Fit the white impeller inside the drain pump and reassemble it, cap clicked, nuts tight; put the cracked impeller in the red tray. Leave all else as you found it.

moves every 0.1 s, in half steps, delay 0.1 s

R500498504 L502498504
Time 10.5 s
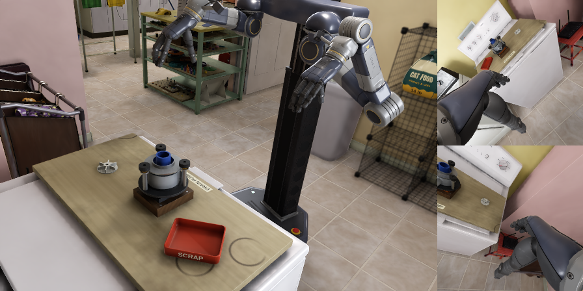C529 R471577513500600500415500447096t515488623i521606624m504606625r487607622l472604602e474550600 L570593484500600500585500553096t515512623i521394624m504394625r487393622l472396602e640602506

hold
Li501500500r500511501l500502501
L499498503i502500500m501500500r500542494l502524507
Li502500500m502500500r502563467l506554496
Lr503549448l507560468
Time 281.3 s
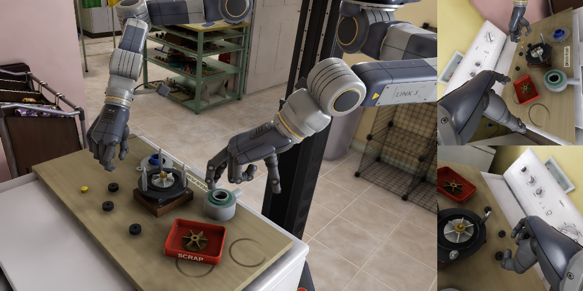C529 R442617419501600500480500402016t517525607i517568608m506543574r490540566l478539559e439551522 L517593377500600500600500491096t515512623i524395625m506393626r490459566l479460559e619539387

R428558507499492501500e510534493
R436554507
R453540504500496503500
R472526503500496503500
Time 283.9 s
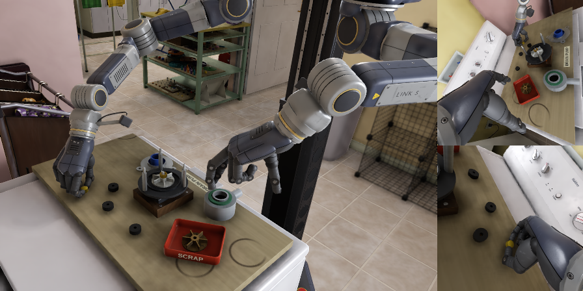C529 R424637420500600500486500401006t517530607i518559608m506543574r490540566l478539559e443562518 L517593377500600500600500491096t515512623i524395625m506393626r490459566l479460559e619538387

Rt500505498i501495498m500500497r500500497l501501497
Ri501494498m500500497r500500497
Rm500500497r500500497l500500498
Rm500500497r500500497l500500498
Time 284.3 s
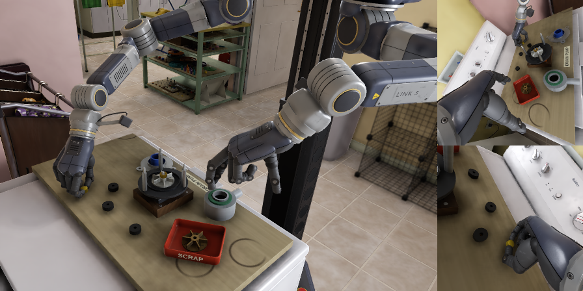C529 R424637420500600500486500401004t518533606i518559608m506544570r490540562l479540556e443562518 L517593377500600500600500491096t515512623i524395625m506393626r490459566l479460559e619538387

hold
Rt500502499m500500497r500501497l500501498
R503486503
R506466503500502500500m500500497r500501498l500501498e492478503
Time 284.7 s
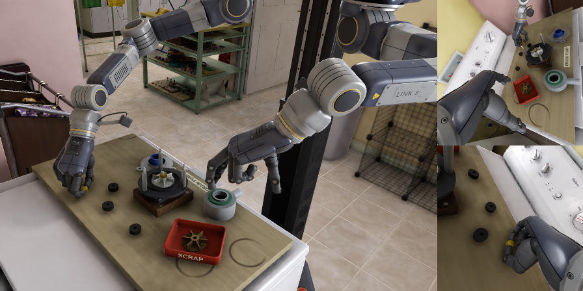C529 R424636420500600500486500401004t518533606i518559609m507544566r490541558l478541553e443562519 L517593377500600500600500491096t515512623i524395625m506393626r490459566l479460559e619538387

R518442501500504500500e484460507
R540422500500506500500m500501498r500501498l500501498e482448510
R558418498500506500500e483444511
R575422498500506500500
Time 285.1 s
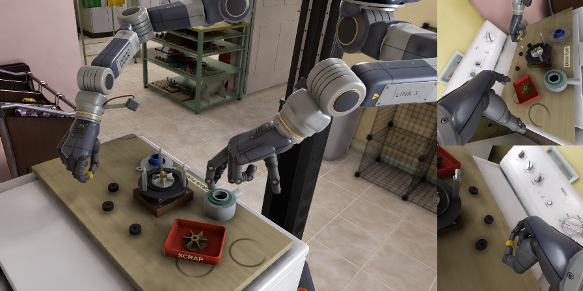C529 R432621419500600500482500402004t518533606i518559609m507545563r490542556l478542551e439551521 L517593377500600500600500491096t515512623i524395625m506393626r490459566l479460559e619539387

R586432498500508500500r499501500
R593442497500508500500 L501498501
R600456495500508497500
R606468495500508497500e503484466
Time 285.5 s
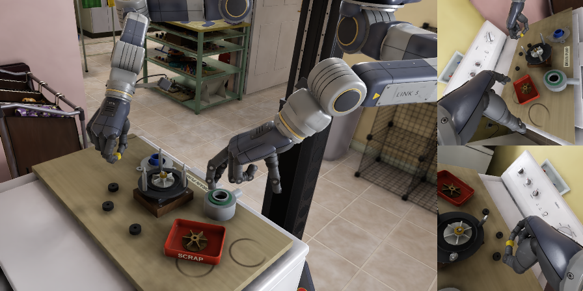C529 R452608418500600500476500403004t518533606i518559609m507545563r490542556l478542551e438544519 L517593377500600500600500491096t515512623i524395625m506393626r490459566l479460559e619539387

R602492497500508500500e507494456
R595520498500508500500
R568536500500506497500
R534540500501504499500
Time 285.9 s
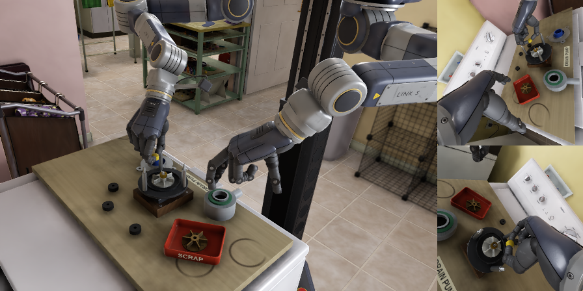C529 R472610417500600500471500404004t518533606i518559609m507545563r490543556l478542551e440546511 L517593377499600500600501491096t515512623i524395625m506393626r490459566l479460559e619538387

R511530503500502500500
hold
hold
hold
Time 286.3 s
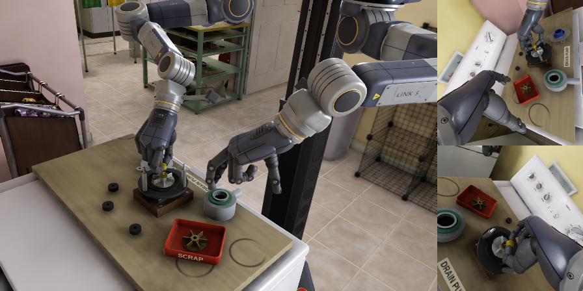C529 R473614417500600500470500405004t518533606i518559609m507545563r490543556l478542551e441549510 L517593377500600500600500491096t515512623i524395625m506393626r490459566l479460559e619538387

hold
R501502501
R501506501
R501510501
R500510503
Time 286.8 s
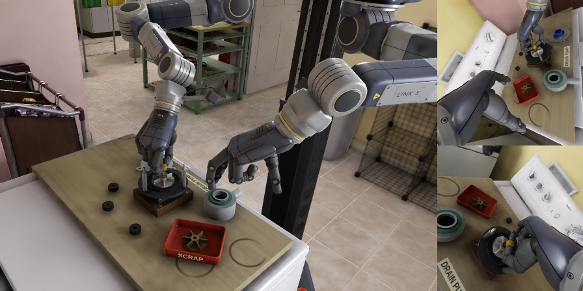C529 R473615417500600500470500405004t518533606i518559609m507545563r490543556l478542551e441550510 L517593377499600500600501491096t515512623i524395625m506393626r490459566l479460559e619538387

R500510503
R500510503
hold
hold
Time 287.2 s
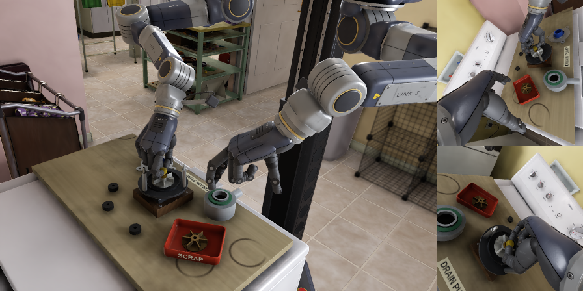C529 R473618417500600500470500405004t518533606i518559609m507545563r490543556l478542551e441552510 L517593377499600500600501491096t515512623i524395625m506393626r490459566l479460559e619538387

hold
Rt500501499i501497498
Rt500500499i500499500
Rt500498500i500501500
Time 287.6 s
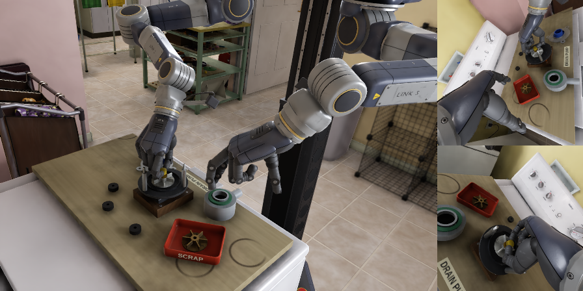C529 R473618417500600500470500405005t518532606i519559609m507545563r490543556l478542551e441552510 L517593377500600500600500491096t515512623i524395625m506393626r490459566l479460559e619538387

Rt500497501i499503500
Rt500496501i500504499
Rt500497500
Rt500500499i500503500m500499504r500500503l500498503
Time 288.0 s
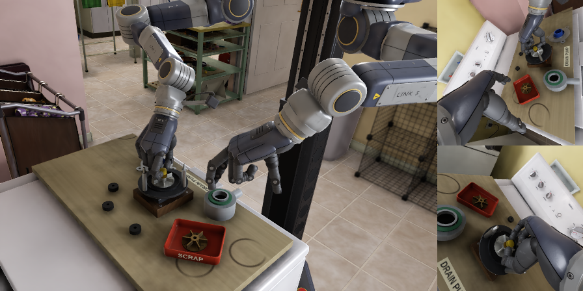C529 R473618417500600500470500405011t518528607i518563608m507545563r490543556l478542551e441552510 L517593377500600500600500491096t515512623i524395625m506393626r490459566l479460559e619538387

Rm500500506r500499504l500499503
Ri499501500m500500506r501497504l501498506
R500494503t499500500m500500506r500499505l501500503
R500486503m500499505r500499505l500500503e497486497
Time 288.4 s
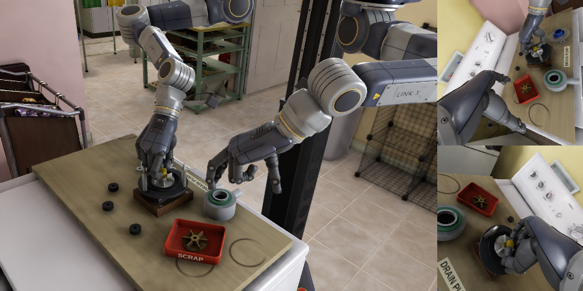C529 R473617417500600500470500405010t518529606i517565608m507544570r490540562l478540556e441551510 L517593377500600500600500491096t515512623i524395625m506393626r490459566l479460559e619538387

R500480503r500500504l500500502
R500482503
R500490503
Rr500500501l500500501
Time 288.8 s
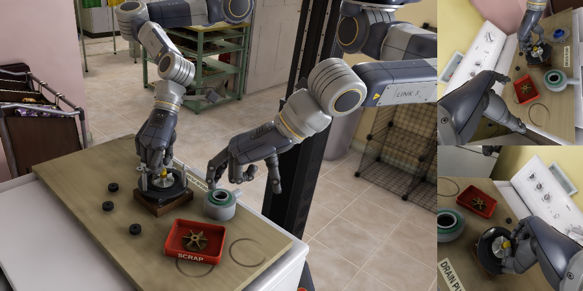C529 R473614417500600500470500405010t517529606i517565608m507543574r490540565l478540558e441549510 L517593377499600500600501491096t515512623i524395625m506393626r490459566l479460559e619539387

Rm500500501
hold
Rt500505500i501494499l501499501
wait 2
Ri500495500
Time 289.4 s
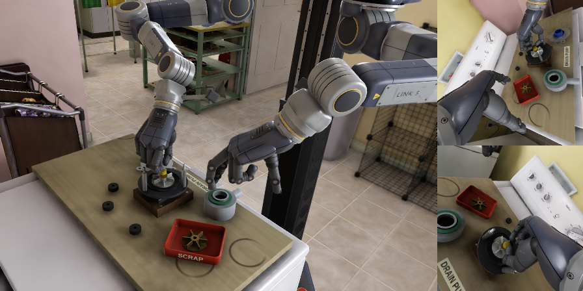C529 R473614417500600500470500405003t517533606i518560607m507543574r490540566l479539560e441549510 L517593377500600500600500491096t515512623i524395625m506393626r490459566l479460559e619539387

Rt500501500
Rt500502500i500496500
Rt500503500i500495500
Rt500503500
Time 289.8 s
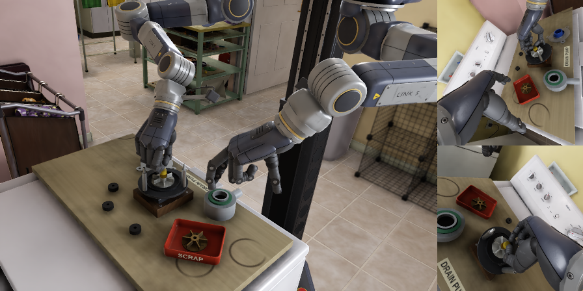C529 R473614417500600500470500405000t517536606i519555608m507543574r490540566l479539560e441549510 L517593377500600500600500491096t515512623i524395625m506393626r490459566l479460559e619539387

Rt500503500i500496500
Rt500503500i500498500
Rt500504500
Rt500504500
Rt500501499i500498499
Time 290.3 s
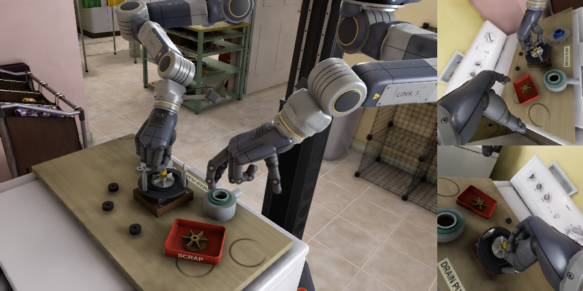C529 R473614417500600500470500405000t517539607i519552608m507543574r490540566l479539560e441549510 L517593377500600500600500491096t515512623i524395625m506393626r490459566l479460559e619539387

Rt501502498i501496498m500500498r500500498l500500498
R500500503m500500497r500500497l500500497
R500502503m500500497r500500497
R500506503t500502499m500500497r500500497l500501498
R500510503r500501498l500501498
R503512503m500501498r500501498
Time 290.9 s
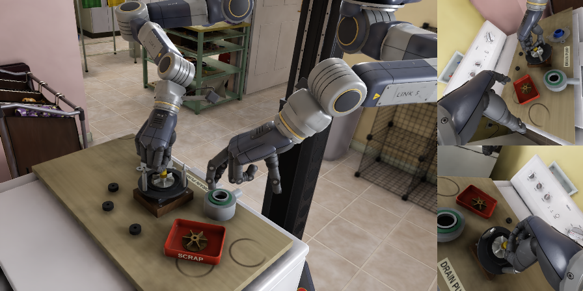C529 R473615417500600500470500405000t518540606i520551608m507543570r490540562l479540556e441550510 L517593377500600500600500491096t515512623i524395625m506393626r490459566l479460559e619539387

R501514504t500504498i500497498
R500518503t501507497i501494497m500500498r500501499l500500499
R500524503t502509496i502492496m500500497r500501498l500501498
R500528503r500500497
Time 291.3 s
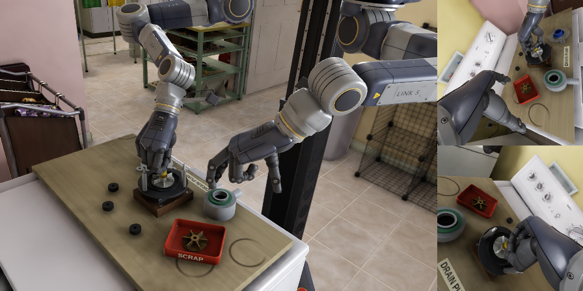C529 R473616417500600499470499405000t517539605i520550606m507544568r490541561l478540555e441551510 L517593378499600500600501491096t515512623i524395625m506393626r490459566l479460559e619539387

R499530504t502509497m500500497r499501497l500501498
R499532504i501493497m500500497l500501498
hold
R500526506m500501498r500501498
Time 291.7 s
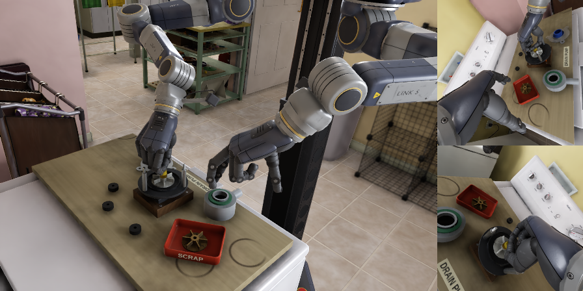C529 R473616417500600498470498404000t517539604i520550605m507544564r490542557l478542552e441551510 L517593378499600500600501491096t515512623i524395625m506393626r490459566l479460559e619539387

R501514504l500500499
R501504504e500492494
R501494504
R503490503
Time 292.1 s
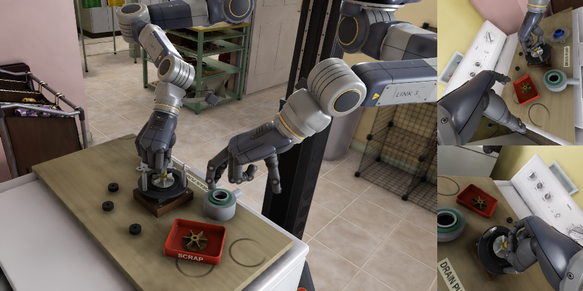C529 R473616417500600500470500405000t518540605i521549606m507545563r490543556l478542551e441550510 L517593377500600500600500491096t515512623i524395625m506393626r490459566l479460559e619539387

hold
hold
hold
hold
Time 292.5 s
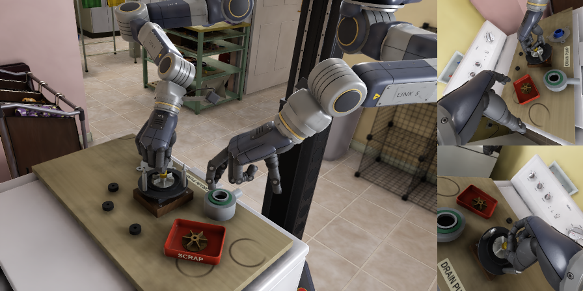C529 R473615417500600500470500405000t517541606i521550607m507545563r490543556l478542551e441549510 L517593377499600500600501491096t515512623i524395625m506393626r490459566l479460559e619538387

R499482501t501506496i499494496m500500501r500500501l501500501 L496512518500510500500t500493502i500505501m500505500
R496464504t501500499i499500499m500499505r500498503 L492524534500520500500i500505501
R489456517t500493500i497509500m500498508r500499505l500499504 L487534547499526499500t500495501i500503500
R478454531t500490501i496513501m499500506r500499505l500498505e486468534 L485540555499532499500t500499500i500496499m500499500e476528493
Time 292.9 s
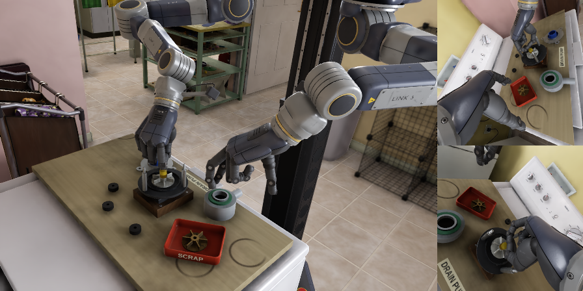C529 R473610417500600500470500405000t518539606i522551607m507544566r490542558l478542552e440546512 L516596382500600500598500481091t515507625i523404627m506398626r490459566l479460559e617542386

R459452550t500493501m499500506r500499504e485462558 L486542559500534500500t500495501i500495499m500502500r500500499e469528492
R447452565i498505501m500500505r500500502e485464581 L486544559500534500500t499500500r500501501e470530493
R439454572m500500503r500500502l501500502e490466592 L485544558500534500500t500497501i500498500m500501500r500501500e465532493
R438456574r500500502e498466593 L485542558500534500500t500492501i500502500m500503500r500500498l500500498e463532494
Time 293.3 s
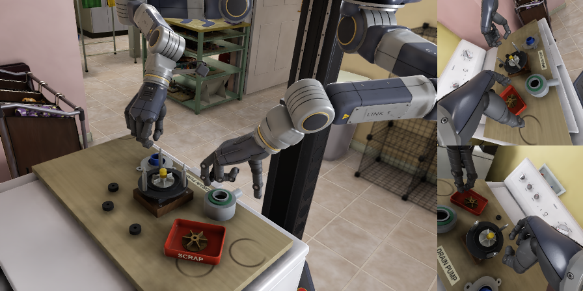C529 R463600429500600500470500405006t518532606i518562608m506543574r490541563l478540557e437538528 L512606394500600500590500456090t515504625i523399626m506400626r490460566l479460559e611549385

R439458572r500500502l500500502e506468593 L486542557500534500500t500485501i500506501m500506500r500500497e463528494
R439460572r500500502l500500501e513470592 L486542554500532500500t500486501m500506500r500500497l501500497
R439460572 L489534545500526500500t500509498i501494498m500499499r500500502l500501502
R441460574r500499501l501499501 L493524533501520501500t500515498i501493498m500496500r500500502l500500502
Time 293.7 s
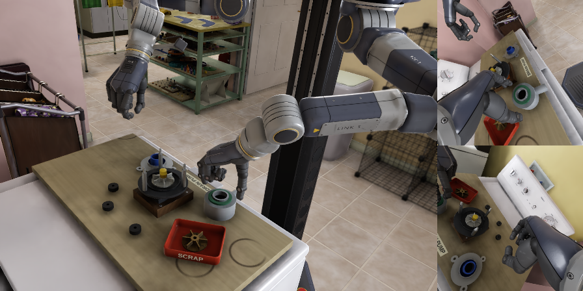C529 R449590445500600499470499405006t518532606i518563608m506544574r490541565l478540559e440531550 L509616406500600500576500435069t515490626i523408628m506405626r490460563l479460557e602554384

R441460574 L499512518i500498499r500500502l500500502
R439460572 L501502507500502500500i500498499r500500501l500500501
R438462574e533492561 Li500498499
R439462572e533492555 Li501492498
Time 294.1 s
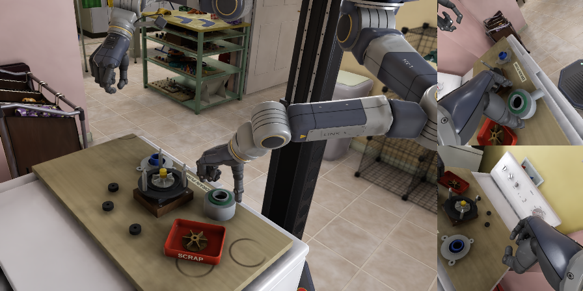C529 R435582461500600499470499405006t518532606i518563608m506544574r490540566l479539560e447530567 L508618409500600500572500430086t515505624i523408628m506401626r490460566l479461559e601556384

R442464570 Li500498499
R448468564 Li501493498
R461476548
R475482531 Li500498499
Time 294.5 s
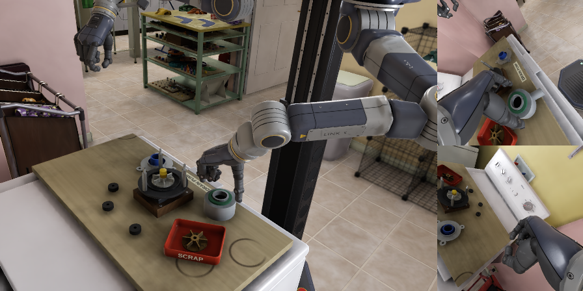C529 R423574475500600499470499405007t518532606i518563608m506544574r490540566l479539560e453531575 L508618409500600500572500430087t515506624i523407628m506401626r490460566l478461559e601556384

R487490516 Li500498499
Li500498499
L503500500i501492497
Li500498499
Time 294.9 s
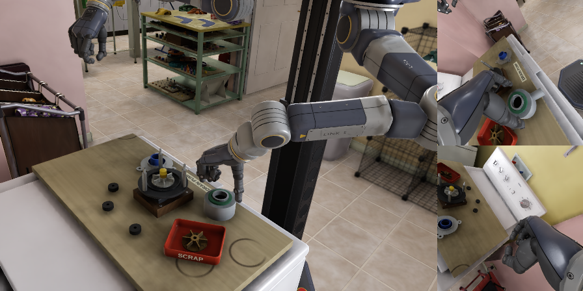C529 R420573478500600500470500405007t518532606i518563608m506544574r490540566l479539560e453531576 L508618409500600500572500430086t515506624i523409628m506401626r490460566l478461559e601556384

Li500498499
Li500493498
R504500501 L503500500i501491497
Re500492500 L504500499i501492497
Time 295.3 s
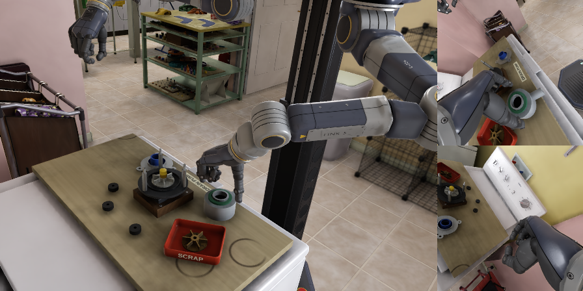C529 R420573478500600500470500405007t518532606i518563608m506544574r490540566l479539560e453531576 L508618409500600500572500430087t515506624i523407628m506401626r490460566l478461559e601556384

R503500500 Li500498499
Li500498499
Li500498499
R503498500 Li500498499
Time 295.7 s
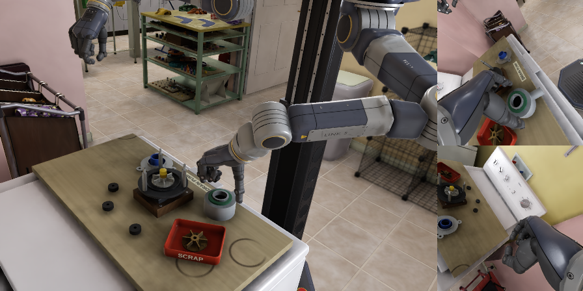C529 R420573478500600500470500405007t518532606i518563608m506544574r490540566l479539560e454530576 L508618409500600500572500430086t515506624i523408628m506401626r490460566l478461559e601556384

Rt500499501i500501502m500500501 Li501493498
Rt500492509i499510511m500501512 Li501492497
Rt501481517i501525517m499513534 Li500498499
Rt499467515i504535512m499543546 Li500494498
Rt498467507i505530503m501557535 Li500498499
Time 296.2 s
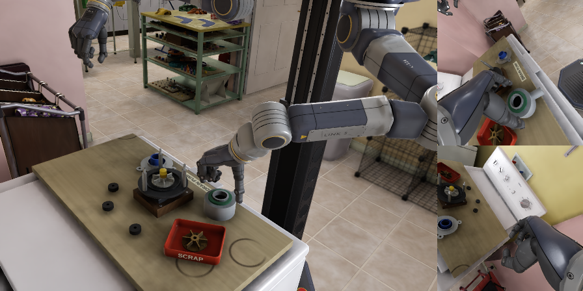C529 R420573478500600500470500405034t518517621i518583624m505550601r490540566l479539560e453530576 L508618409500600500572500430086t515506624i523408628m506401626r490460566l478461559e601556384

Rt498478500i505516499m501542514 Li501493498
Rt498490498m501524501 Li500498499
Rt499496499 Li501493498
Li500498499
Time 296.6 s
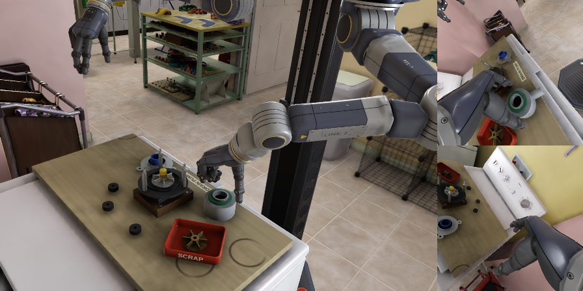C529 R420573478500600500470500405096t515489623i523606624m506604625r490540566l479539560e453530576 L508618409500600500572500430086t515506624i523408628m506401626r490460566l478461559e601556384

Li501493498
Rt500507502i500498501m500497501 Li500498499
Rt500512501i500489501m500488500 L501508501i501493498
Rt500511501i500489501m500488500 L499520501499502501500i500498499
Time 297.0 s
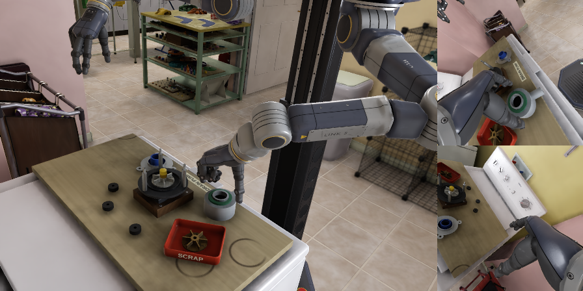C529 R420573478500600500470500405091t515494625i523601626m506601626r490540566l479539560e453530576 L508619409500600500572500430087t515506624i523408628m506401626r490460566l478461559e601556384

Rt500511500i500489500m500489500 L499528501i501493498
Rt500511500i500490500m500488500 L501530501i500498499
Rt500511500i500489500m500488500 L501526501i500493498
Rt500511500i500489500m500488500 L503522500500500500500i500498499
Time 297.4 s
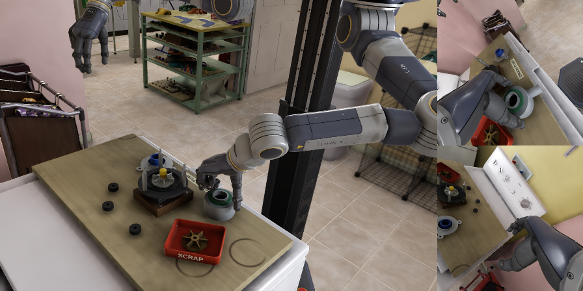C529 R420573478500600500470500405061t515509625i523586626m506585625r490540566l479539560e453530576 L508625409500600500571500430087t515506624i523408628m506401626r490460566l478461559e600560386

Rt500501500i500501500m500499500 L503514503i501493498
Rt500506499i500499499m500497499r500500499l500500499 Li500498499
Rt500502500i500496500m500497500r500501500l500501500 Li500497499
Rt500503500i500495500r500500501l500501500 Li501493498
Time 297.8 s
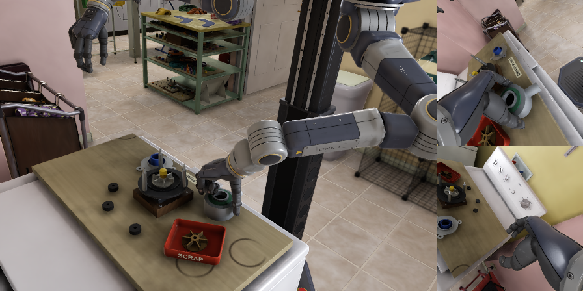C529 R420573478500600500470500405050t515515624i523581625m506579625r490540566l479539559e453530576 L508627409500600500571500430086t515506624i523409628m506401626r490460566l478461559e600561386

Rt500502500i500499500m500499500r500500501 Li500498499
Rt500509499i500497499m500496499r500500498l500500499 Lt500496500i501492498m500504500
Rt500503500i500498500m500498500r500500499l500499500 Lt500488500i501500498m500511500
Rt500498500i500499500m500501500 Lm500511500
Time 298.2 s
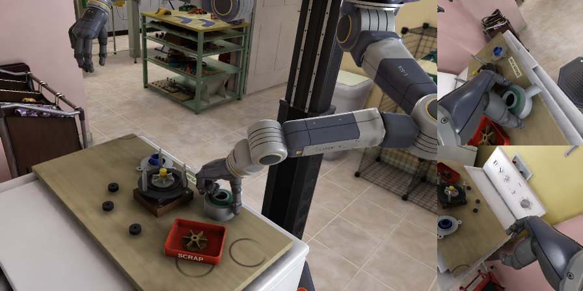C529 R420573478500600500470500405040t515521624i523577625m506575625r490540565l478539559e453530576 L508627409500600500571500430080t515500625i524405627m506406626r490460566l478461559e600561386

Rr500500501 Lt500491500i500503498m500505500
Rm500501500 Lt500501500i500506499m500499500
Lt500498500i500497500m500502500
Lt500492500i500498500m500506499r500499498l500500499
Lt500485500i499502501m500508499r500500497l501500497
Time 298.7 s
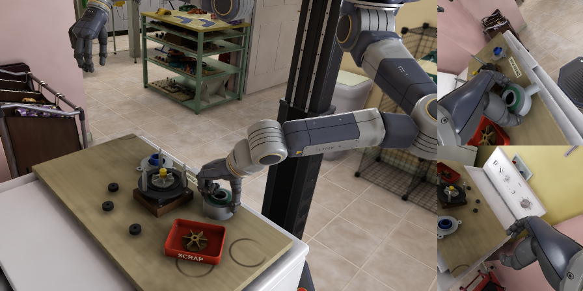C529 R420573478500600500470500405045t515517624i523577625m506577625r490540566l478539559e453530576 L508627409500600500571500430072t515495624i524407626m506410626r490460565l478461559e600561386

Lt500485500r500500497
Li500505500m500510499r500500497l501499497
Lr500500497
Lr500500497l500500498
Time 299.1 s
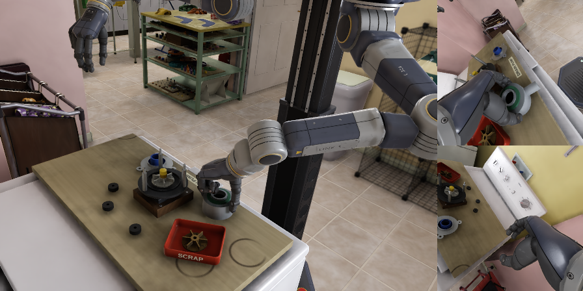C529 R420573478500600500470500405045t515517624i523577625m506577625r490540566l478539559e453530576 L508627409500600500571500430069t515493625i524409626m506410625r490460561l479460555e600561386

Lt500486499r500500497l500500498
L503496500e496492496
L503480500r500499498l500499498
L500460500
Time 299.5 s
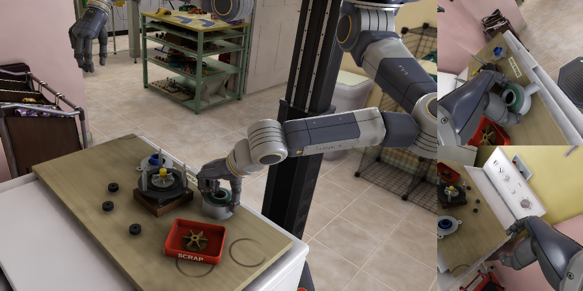C529 R420573478500600500470500405045t515517624i523577625m506577625r490540566l478539559e453530576 L508626409500600500571500430069t516493625i524409626m506410625r491460558l479460553e600560385

L497438503
L494418503r499499499l500499499e491460486
L486408506e483450483
L475408509e469450483
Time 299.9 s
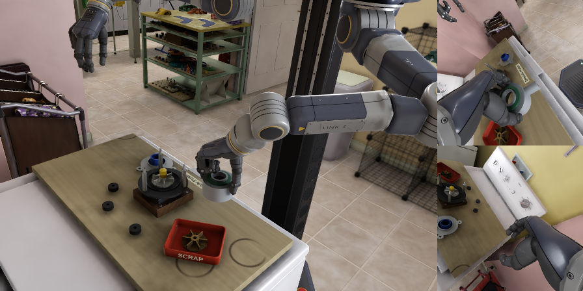C529 R420573478500600500470500405045t515517624i523577625m506577625r490540566l478539559e453530576 L506609409500600500571500430069t516493625i524409626m506410625r490458557l478459552e599551383

L456416513r500499499l500500499e450458485
L441428517e433464488
L424452520e421472492
L414476522e404484500
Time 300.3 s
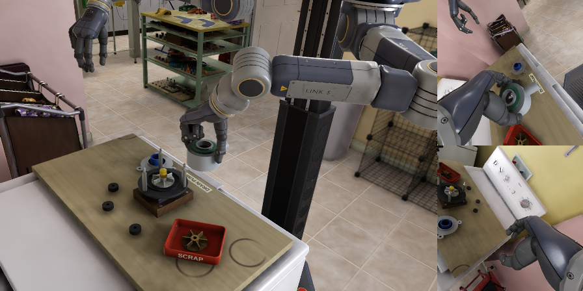C529 R420573478500600500470500405045t515517624i523577625m506577625r490540566l478539559e453530576 L493594413500600500571500430069t516493625i524409626m506410625r490458556l478459551e585543380

L415500523e408498507
L424514520e421502512
L445518516
L466514509
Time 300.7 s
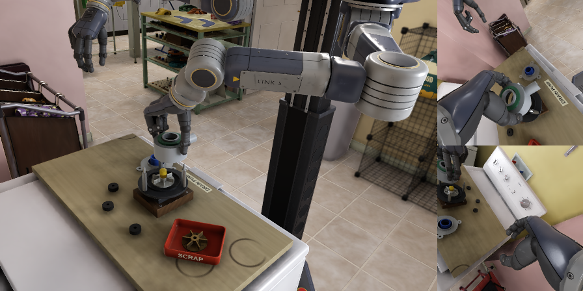C529 R420573478500600500470500405045t515517624i523577625m506577625r490540566l478539559e454530576 L476596417500600500571500430069t516493625i524409626m506410625r490458556l478459551e568543382

L487508504
hold
hold
hold
